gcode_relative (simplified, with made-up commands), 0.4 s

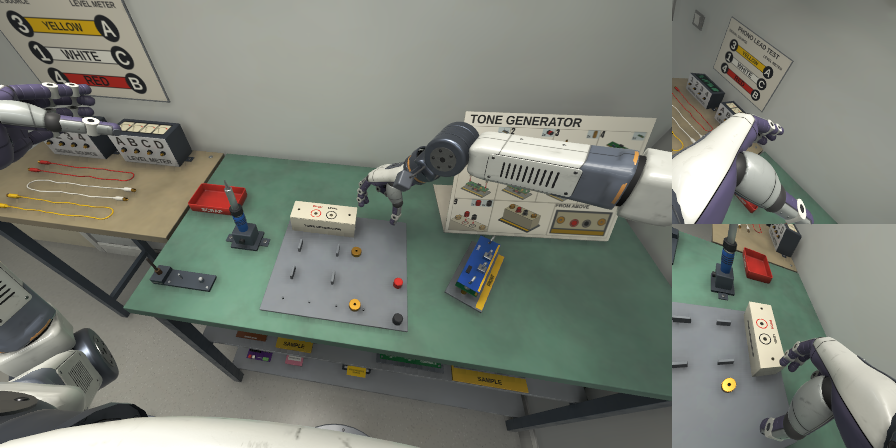R 576 -15 974, -9 4 -99, 59 81 -3, 72, tips 15 4 125, 24 90 125, 6 90 125, -10 40 67, -21 39 60. L 443 400 1247, 76 -56 -33, -61 -79 -6, 96, tips 15 12 123, 21 -106 124, 4 -106 125, -13 -107 122, -28 -104 102. Base. Camera 126 12 1443, 64 10 -76, 15 -99 0

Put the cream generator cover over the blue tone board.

T1 G91 G1 X16.2 Y70.5 Z-6.9 A-1.7 B-2.4 C-27.8 S71.9
